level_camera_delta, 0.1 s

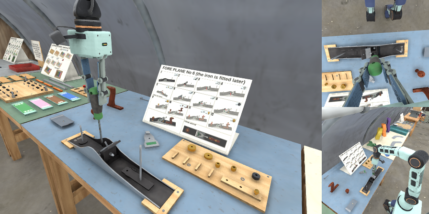R -186 190 492, 0 100 1, -91 -1 42, 31. Base. Camera 423, 2 41 91, 100 -4 0

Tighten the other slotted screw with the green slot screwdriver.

R495508491499500500491 B500500500
